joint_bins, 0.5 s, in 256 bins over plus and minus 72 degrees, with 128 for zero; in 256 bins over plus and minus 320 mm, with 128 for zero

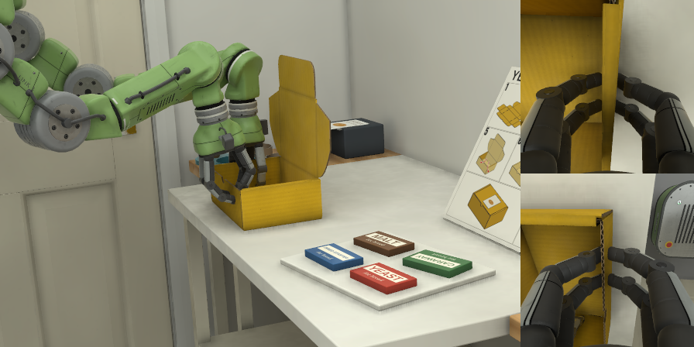R joints -22 -22 54 75 136 120 -19, 454 -66 54, 17 0 -99, -99 1 -17, 0, tips 19 -6 144, 18 6 142, -18 5 142, -18 -7 143. L joints -11 12 24 65 136 125 56, 542 105 26, 1 0 -100, 3 100 0, 7, tips 19 12 144, 18 -11 144, -18 -11 145, -18 11 144. Torso joints 799. Base. Camera 10 -1593 467, 30 92 -23, 94 -33 -7

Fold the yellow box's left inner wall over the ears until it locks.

128 128 128 128 128 128 128 0 128 121 132 128 138 134 128 138 134 128 117 134 128 128 128 128 128 128 128 22 128 129 128 128 126 128 128 126 128 128 130 129 128 128 128 128
